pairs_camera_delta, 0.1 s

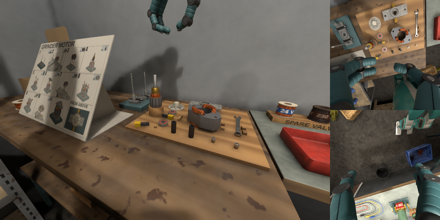R 393 79 -186, 0 92 39, -72 -27 64, 126, tips 0 -75 146, 12 74 147, -12 74 147. L 17 -197 296, 1 92 39, 72 26 -64, 34, tips 0 26 130, 12 -25 131, -12 -25 131. Base. Head 44 23. Camera 196, 0 -92 -38

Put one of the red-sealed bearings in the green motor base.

R: position x=+0 y=+1 z=+1 rotation rx=-0.1 ry=+0.0 rz=+0.0 | L: position x=-18 y=+39 z=-2 rotation rx=-0.6 ry=-10.0 rz=-4.1 grip=+1 thumb thumb_x=+0 thumb_y=+0 thumb_z=+0 index index_x=+0 index_y=+0 index_z=+0 middle middle_x=+0 middle_y=+0 middle_z=+0 | base forward=+0 left=+0 turn_left=+0.0
